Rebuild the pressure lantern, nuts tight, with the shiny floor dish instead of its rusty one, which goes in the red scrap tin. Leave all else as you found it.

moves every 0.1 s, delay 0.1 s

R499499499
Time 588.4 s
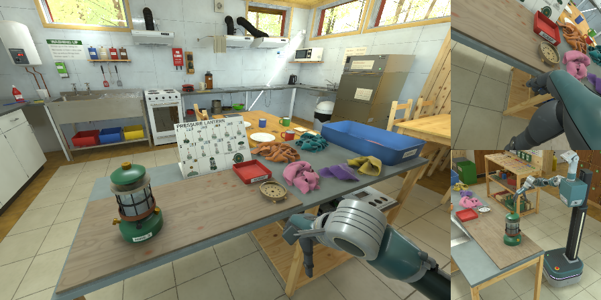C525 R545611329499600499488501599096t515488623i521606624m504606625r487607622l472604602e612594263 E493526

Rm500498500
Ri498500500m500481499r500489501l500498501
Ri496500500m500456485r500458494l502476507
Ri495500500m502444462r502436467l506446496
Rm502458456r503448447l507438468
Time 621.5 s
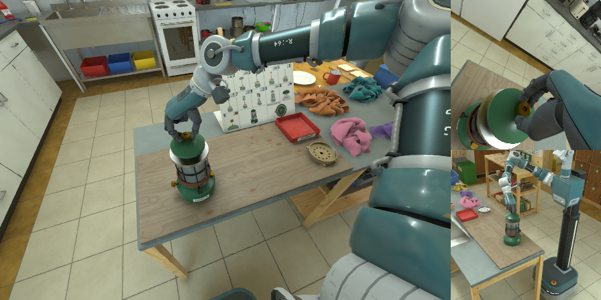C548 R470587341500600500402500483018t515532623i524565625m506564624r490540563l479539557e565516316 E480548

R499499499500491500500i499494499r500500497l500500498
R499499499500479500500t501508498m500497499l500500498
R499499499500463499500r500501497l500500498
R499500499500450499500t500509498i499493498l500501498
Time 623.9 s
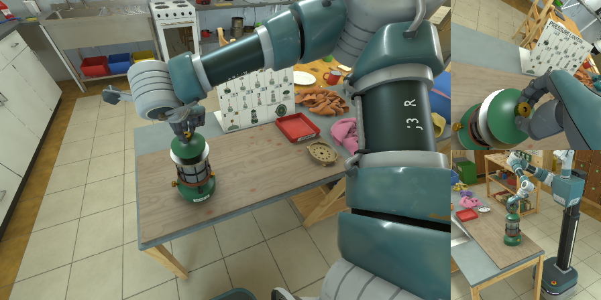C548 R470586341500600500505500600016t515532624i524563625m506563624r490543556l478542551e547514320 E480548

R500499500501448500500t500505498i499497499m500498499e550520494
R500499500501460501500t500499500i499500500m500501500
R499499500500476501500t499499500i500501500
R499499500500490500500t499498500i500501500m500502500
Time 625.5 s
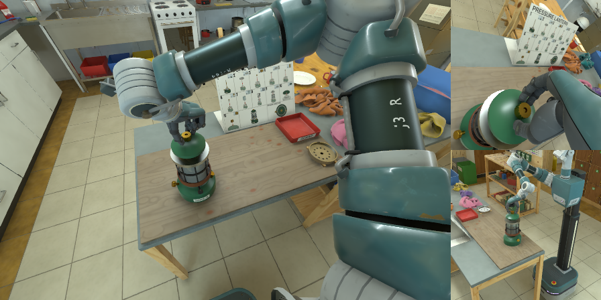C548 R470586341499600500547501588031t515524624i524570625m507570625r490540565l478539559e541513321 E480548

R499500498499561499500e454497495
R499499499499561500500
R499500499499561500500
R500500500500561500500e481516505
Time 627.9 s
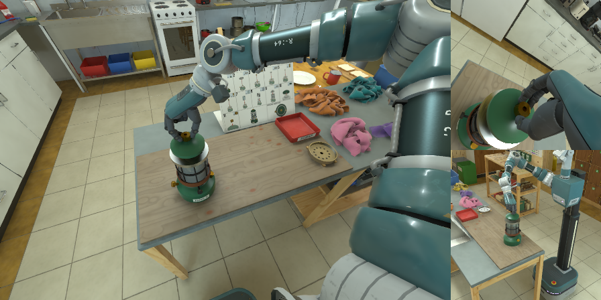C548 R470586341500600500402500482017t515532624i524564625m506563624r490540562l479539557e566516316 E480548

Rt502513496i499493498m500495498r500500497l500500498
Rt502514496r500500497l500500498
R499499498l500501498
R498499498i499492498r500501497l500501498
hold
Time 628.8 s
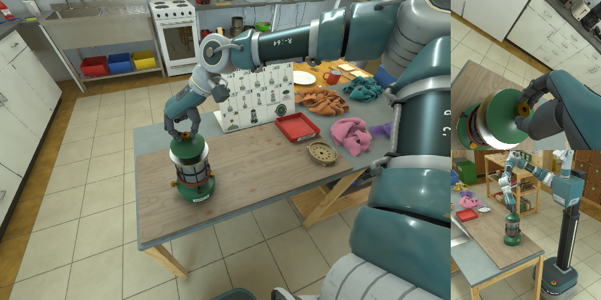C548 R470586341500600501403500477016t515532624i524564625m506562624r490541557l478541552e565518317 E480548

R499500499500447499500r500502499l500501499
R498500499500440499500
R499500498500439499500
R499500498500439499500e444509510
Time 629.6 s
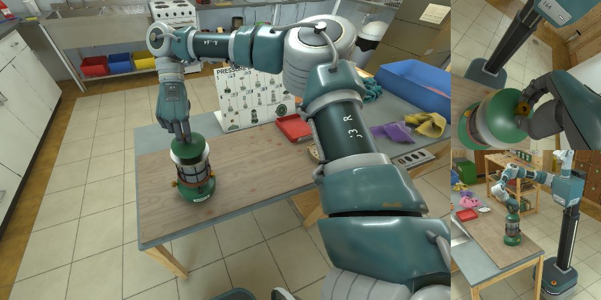C548 R470586341499600500512500401016t516532624i524564625m506562624r490543556l478542551e532530328 E480548

R499499498501439498500
R499499498501439499500e483485491
R500499498501438499500e491477488
R500499498502438499500
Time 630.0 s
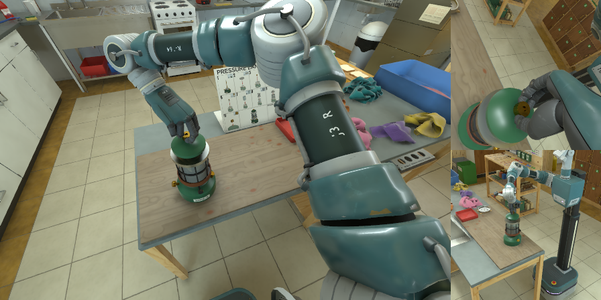C548 R470586341500600499583500445016t516532624i524564625m506562624r490543556l478542551e520523324 E480548

R500499498501439499500e511480492
R500499499500439500500t500513496i499491497m500495499e518477491
R500499499501439500500e525475490
R500499499501439500500
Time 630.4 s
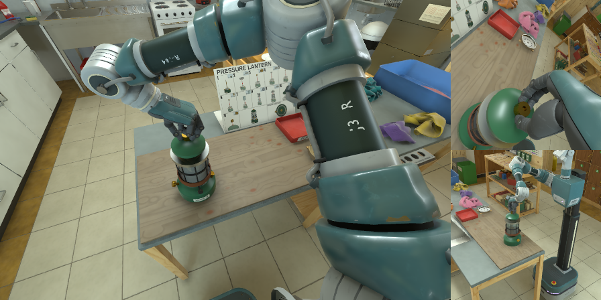C548 R470586340500600500596500528016t516532624i524565625m506562624r490543556l478542551e524513320 E480548

R499499499500439500500
R499499499500439500500
R499499499501440500500
R499500499501440500500
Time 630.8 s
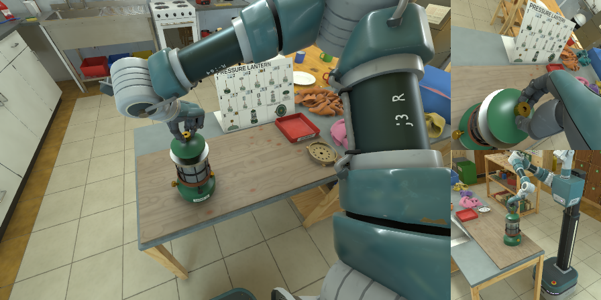C548 R470586341500600499540501592016t515532624i524564625m506562625r490543556l478542551e541510319 E480548

R499499500501441500500
R499497500501451500500t504514496m500495498
R499495499501464500500
R498496499500480500500
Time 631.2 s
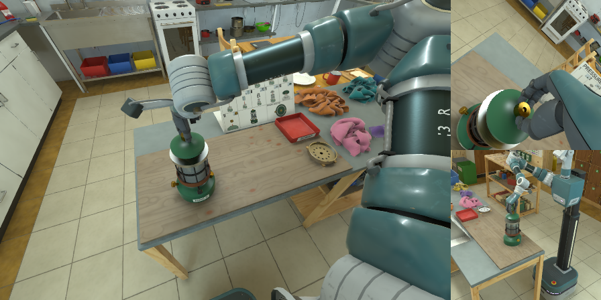C548 R470586341500600500453500588016t514532624i524563625m506562625r490543556l478542551e563518318 E480548

hold
hold
R499499498
R499497498
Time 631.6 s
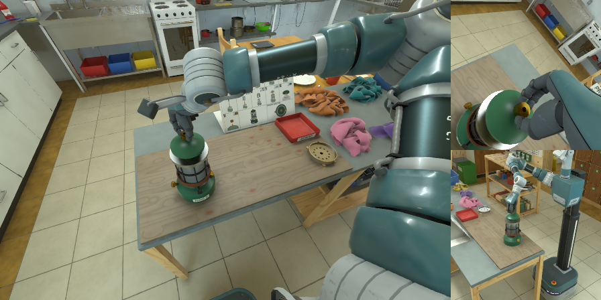C548 R470585341500600500438500578016t515531624i524563625m506562625r490543556l478542551e567520317 E480548

R499488498
R500477499e503490493
R503472501
R509476504500502500500
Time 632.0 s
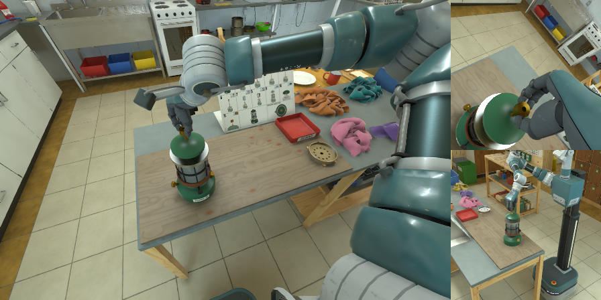C548 R470579341500600500438500578016t516532624i524564625m506562625r490543556l478542551e568518316 E480548

R521493512500506500500
R532513519500510500500
R540530525500512499500e526520495
R544539527500512500500e527524494
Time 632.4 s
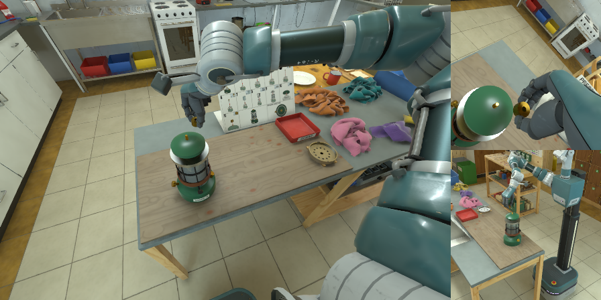C548 R478577346500600500444499583016t516532624i524564625m506562625r490543556l478542551e575519314 E480548

R545542528500512500500e527526493
R545543528500513500500
R545543528500513499500
R545543528500513499500e523534493
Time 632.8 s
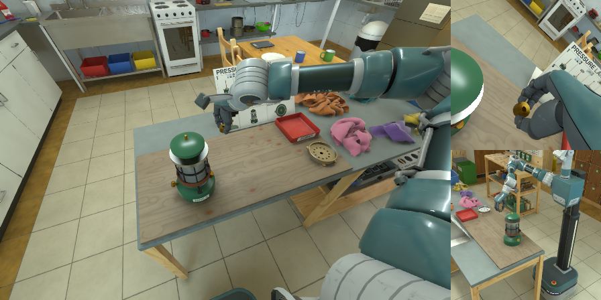C548 R498596360499600500461500592016t516532624i524564625m506562625r490543556l478542551e585529311 E480548

R546542529501513500500e519533493
R546543528501513500500
R542543526501512500500e509525496
R537543523500511499500e505524499
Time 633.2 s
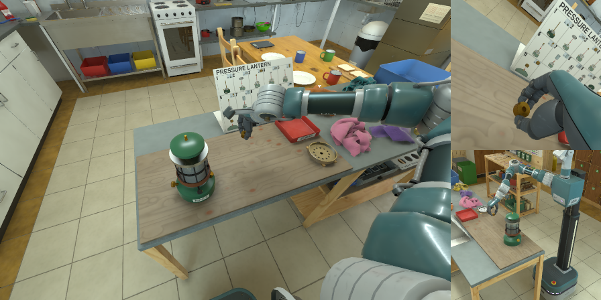C548 R517614372500600500479500598016t516532624i524564625m506562625r490543556l478542551e592542308 E480548

R528540517501509500500e500518502
R519536512501507500500e497513504
R512533507
R508531505
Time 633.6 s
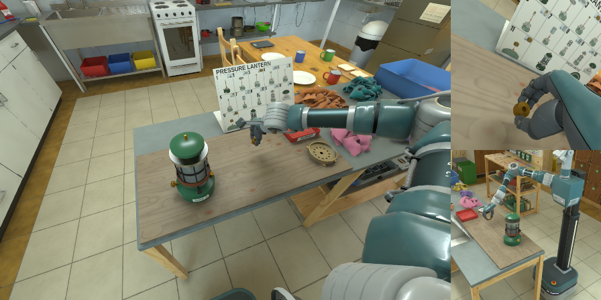C548 R528630379500600500490500600016t516532624i524564625m506562625r490543556l478542551e593549308 E480548

R506532503
R503532501
R501529500
R500523499
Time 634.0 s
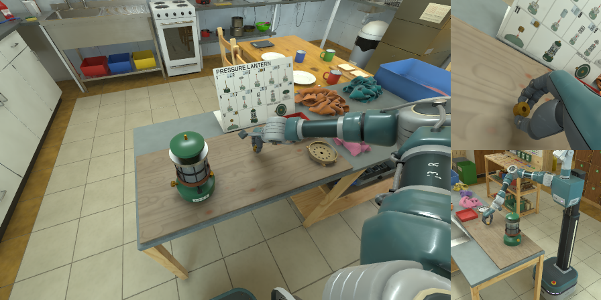C548 R530644380500600500490500600016t516532624i524564625m506562625r490543556l478542551e591554311 E480548

R500515499
R499508499
hold
hold
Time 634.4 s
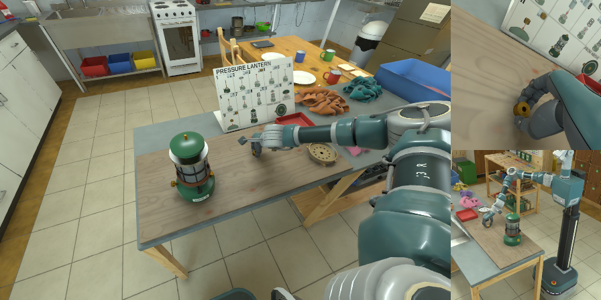C548 R530650381500600500490500600016t516532624i524564625m506562625r490543556l478542551e589557312 E480548

R499501499
hold
Rt501510497i498494499m500496499
R500501499t501503499i499498499m500499499
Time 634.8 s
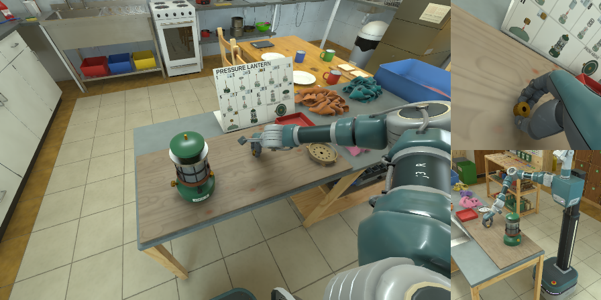C548 R530650381500600500490500600016t515532624i524564625m506562625r490543556l478542551e589557313 E480548

Rt500499500i500501500m500501500
Rt500499500m500501500
Rt500498500i501502500m500502500
Rt500497500i500502500m500502500
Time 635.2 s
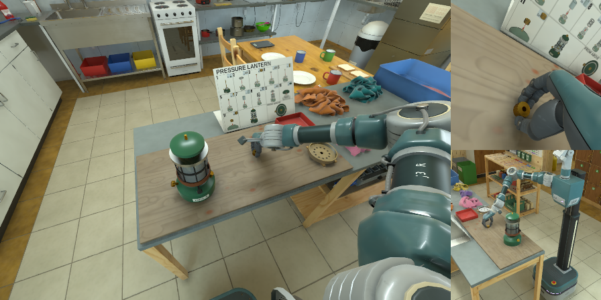C548 R530650381500600500490500600019t515531624i524566625m506563625r490543556l478542551e589557313 E480548

Rt501496500i500503500m500503500
Rt501495501i500502500
R500499498t501495501i500501500
R500488497t501495501i500499500
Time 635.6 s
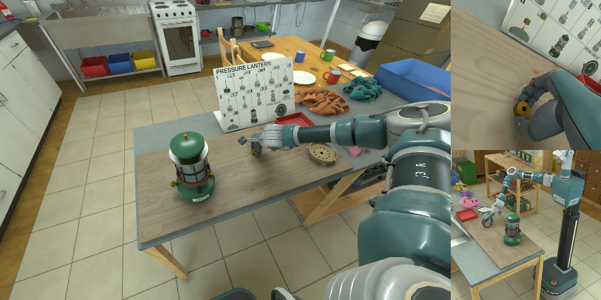C548 R530650381500600500490500600023t515530624i524568625m506566625r490543556l478542551e589557312 E480548

R499476497t500492501i500501500m500503500r500499501l500500501e506489496
R495462496t500490500i500508500m500509500r500498504l500498504e507484493
R490456492t499487500i500514500m500514500l501497504e506483494
R482455486t499485499i500518500m500517500r500498506l501499503
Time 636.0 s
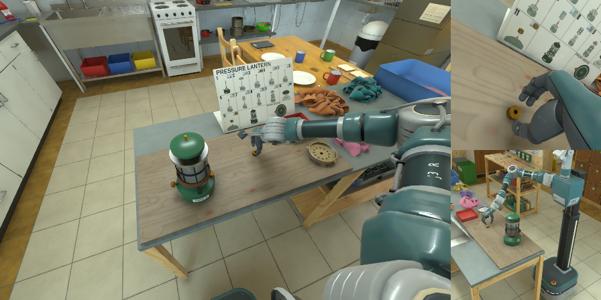C548 R529640380500600500490500600037t516520625i524572625m506572625r490542558l478541553e591554311 E480548

R474456480t499483500i500518500m500518500r500499504l501498503
R468458476500500500500t500482500i500518500m500518500l501498503
R464459473t500482499i499514500m500518500r500500502l501499503
R463460473t500486498i499510500m500515500r500500502
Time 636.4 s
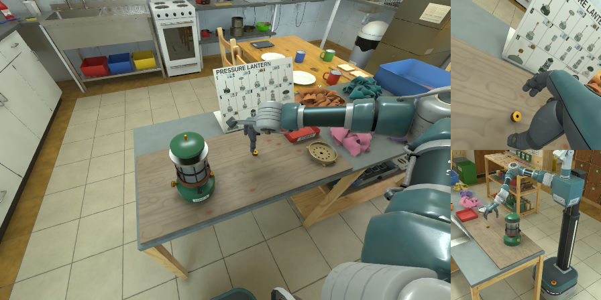C548 R519622372500600501491499600081t515499625i524596625m506595625r490540563l479538557e592548309 E480548

R462461473500500500500i500508499m500509500r500500502e484480510
R463461473r500500502l500500501e483478510
R463460472i500502499l500500501
R463460472
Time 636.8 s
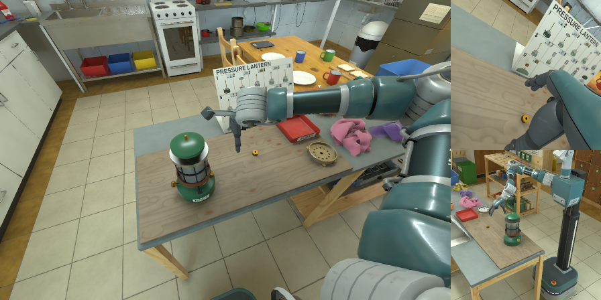C548 R504606361500600501491499600096t515488623i524606624m506606625r490540565l479538558e586540313 E480548

R463460473l500501501
R463460473
R464461473500500500500
R464464473
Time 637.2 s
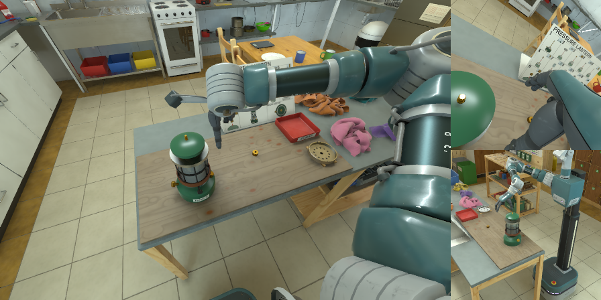C548 R489589350500600501491499600096t515488623i524606624m506606625r490540566l479539560e576531317 E480548

R464469475e467475505
R467482481
R471496487
R477507493500500500500
